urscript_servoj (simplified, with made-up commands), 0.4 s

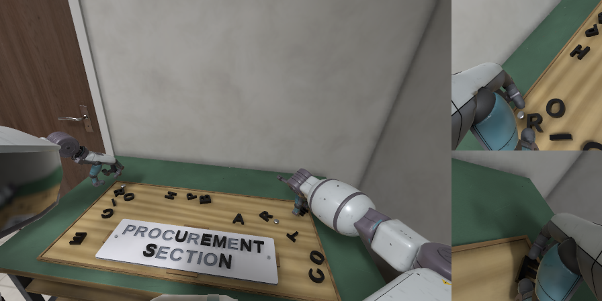R joints 86 69 -76 90 44 -74 84, 748 -607 17, 0 0 -100, 58 -82 0, 23, tips 24 27 134, 25 88 135, 9 54 83. L joints 102 57 -85 93 84 -52 2, 802 287 116, 0 0 -100, -83 56 0, 23, tips 24 -28 134, 25 -88 135, 9 -54 93. Torso joints 498. Base. Camera 28 -204 689, 89 -4 -46, -2 -100 5
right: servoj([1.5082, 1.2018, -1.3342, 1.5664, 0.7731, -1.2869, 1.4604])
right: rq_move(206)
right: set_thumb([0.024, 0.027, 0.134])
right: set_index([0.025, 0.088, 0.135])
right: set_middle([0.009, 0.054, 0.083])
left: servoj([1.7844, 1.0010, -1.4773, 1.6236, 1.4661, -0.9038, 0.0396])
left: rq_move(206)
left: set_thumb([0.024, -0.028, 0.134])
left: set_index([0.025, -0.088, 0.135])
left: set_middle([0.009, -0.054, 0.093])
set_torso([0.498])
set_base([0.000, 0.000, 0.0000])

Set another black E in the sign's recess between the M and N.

right: servoj([1.5470, 1.2334, -1.3478, 1.6458, 0.7915, -1.3101, 1.4431])
right: rq_move(237)
right: set_thumb([0.024, 0.033, 0.131])
right: set_index([0.025, 0.081, 0.134])
right: set_middle([0.009, 0.055, 0.080])
left: set_thumb([0.024, -0.027, 0.134])
left: set_middle([0.009, -0.055, 0.092])
set_base([0.000, 0.000, -0.0001])
